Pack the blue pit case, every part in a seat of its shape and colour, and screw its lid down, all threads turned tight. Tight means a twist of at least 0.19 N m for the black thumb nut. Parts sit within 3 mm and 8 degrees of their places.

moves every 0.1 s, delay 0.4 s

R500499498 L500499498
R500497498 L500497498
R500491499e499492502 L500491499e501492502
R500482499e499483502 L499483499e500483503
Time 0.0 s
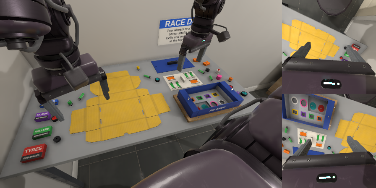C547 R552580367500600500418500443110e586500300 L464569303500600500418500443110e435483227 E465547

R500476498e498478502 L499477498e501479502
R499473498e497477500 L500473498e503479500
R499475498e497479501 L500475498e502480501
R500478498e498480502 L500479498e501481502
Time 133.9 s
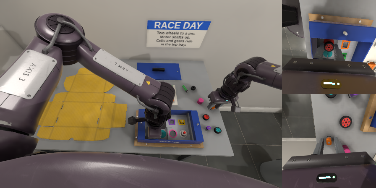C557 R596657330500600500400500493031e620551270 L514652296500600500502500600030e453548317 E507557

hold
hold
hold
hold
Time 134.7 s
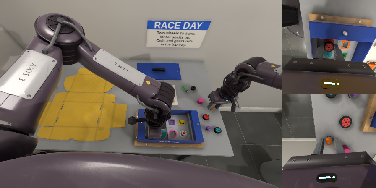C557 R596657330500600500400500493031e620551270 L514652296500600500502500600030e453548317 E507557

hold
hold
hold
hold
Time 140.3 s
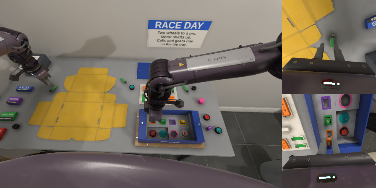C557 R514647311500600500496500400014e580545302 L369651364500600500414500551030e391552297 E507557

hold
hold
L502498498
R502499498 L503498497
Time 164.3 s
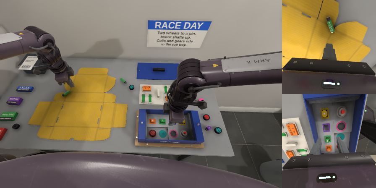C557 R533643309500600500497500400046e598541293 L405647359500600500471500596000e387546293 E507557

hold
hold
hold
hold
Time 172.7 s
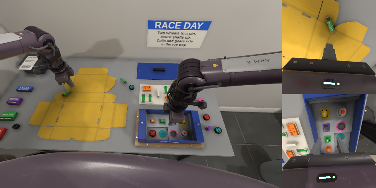C557 R533643309500600500497500400046e598541293 L405647359500600500471500596000e387546293 E507557

hold
hold
hold
hold
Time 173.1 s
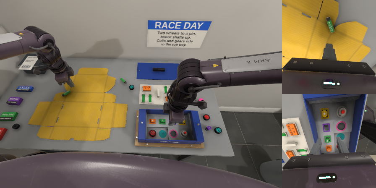C557 R533643309500600500497500400046e598541293 L405647359500600500471500596000e387546293 E507557

hold
hold
hold
hold
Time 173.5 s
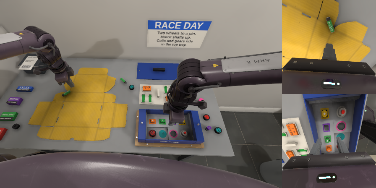C557 R533643309500600500497500400046e598541293 L405647359500600500471500596000e387546293 E507557

hold
hold
hold
hold
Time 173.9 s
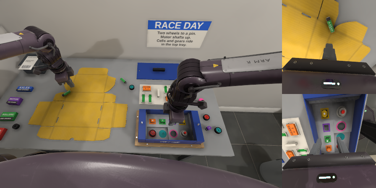C557 R533643309500600500497500400046e598541293 L405647359500600500471500596000e387546293 E507557

hold
hold
hold
hold
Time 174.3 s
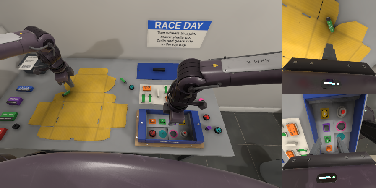C557 R533643309500600500497500400046e598541293 L405647359500600500471500596000e387546293 E507557

hold
hold
hold
hold
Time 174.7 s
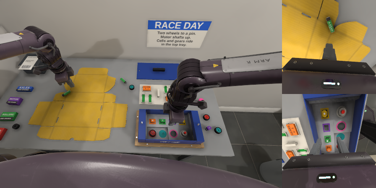C557 R533643309500600500497500400046e598541293 L405647359500600500471500596000e387546293 E507557

hold
hold
hold
hold
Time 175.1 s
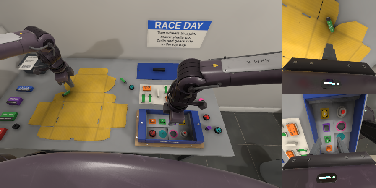C557 R533643309500600500497500400046e598541293 L405647359500600500471500596000e387546293 E507557

hold
hold
hold
hold
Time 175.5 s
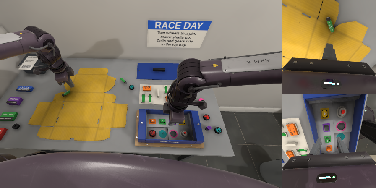C557 R533643309500600500497500400046e598541293 L405647359500600500471500596000e387546293 E507557

hold
hold
hold
hold
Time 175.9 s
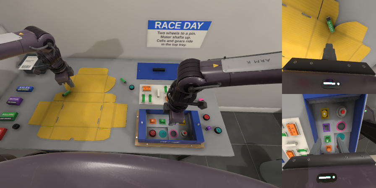C557 R533643309500600500497500400046e598541293 L405647359500600500471500596000e387546293 E507557

hold
hold
hold
hold
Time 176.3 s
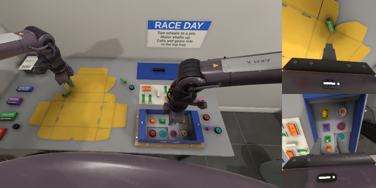C557 R533643309500600500497500400046e598541293 L405647359500600500471500596000e387546293 E507557

hold
hold
hold
hold
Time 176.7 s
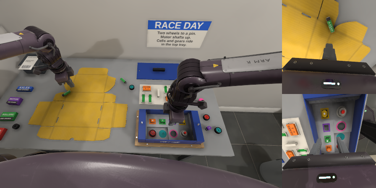C557 R533643309500600500497500400046e598541293 L405647359500600500471500596000e387546293 E507557

hold
hold
hold
hold
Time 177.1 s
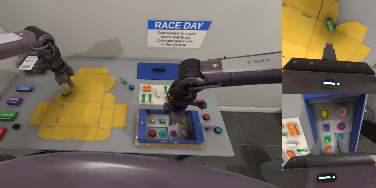C557 R533643309500600500497500400046e598541293 L405647359500600500471500596000e387546293 E507557

hold
hold
hold
hold
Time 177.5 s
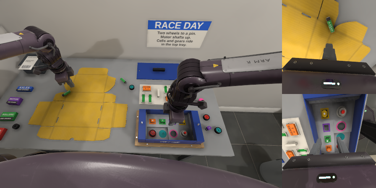C557 R533643309500600500497500400046e598541293 L405647359500600500471500596000e387546293 E507557

hold
hold
hold
hold
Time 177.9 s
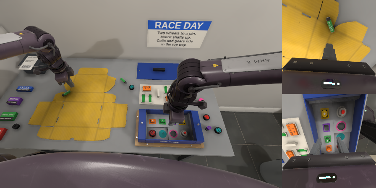C557 R533643309500600500497500400046e598541293 L405647359500600500471500596000e387546293 E507557

hold
hold
hold
hold
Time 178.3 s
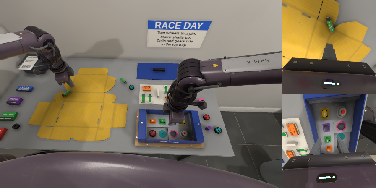C557 R533643309500600500497500400046e598541293 L405647359500600500471500596000e387546293 E507557

hold
hold
hold
hold
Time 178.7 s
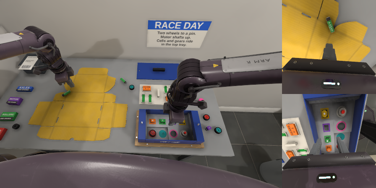C557 R533643309500600500497500400046e598541293 L405647359500600500471500596000e387546293 E507557

hold
hold
hold
hold
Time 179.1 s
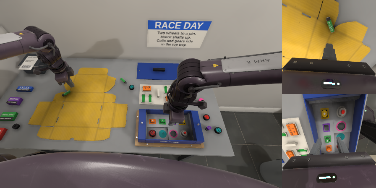C557 R533643309500600500497500400046e598541293 L405647359500600500471500596000e387546293 E507557

hold
hold
hold
hold
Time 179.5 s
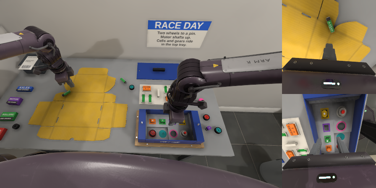C557 R533643309500600500497500400046e598541293 L405647359500600500471500596000e387546293 E507557

hold
hold
hold
hold
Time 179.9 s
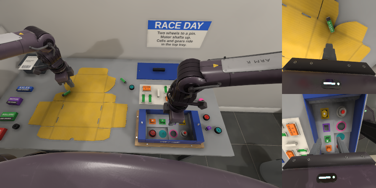C557 R533643309500600500497500400046e598541293 L405647359500600500471500596000e387546293 E507557

hold
hold
hold
hold
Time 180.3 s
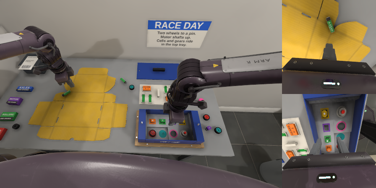C557 R533643309500600500497500400046e598541293 L405647359500600500471500596000e387546293 E507557

hold
hold
hold
hold
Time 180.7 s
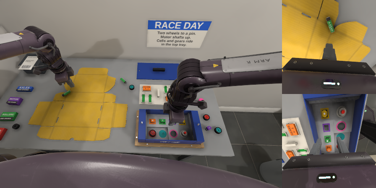C557 R533643309500600500497500400046e598541293 L405647359500600500471500596000e387546293 E507557

hold
hold
hold
hold
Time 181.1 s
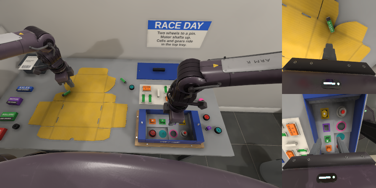C557 R533643309500600500497500400046e598541293 L405647359500600500471500596000e387546293 E507557

hold
hold
hold
R505495498 L500499498500499500529
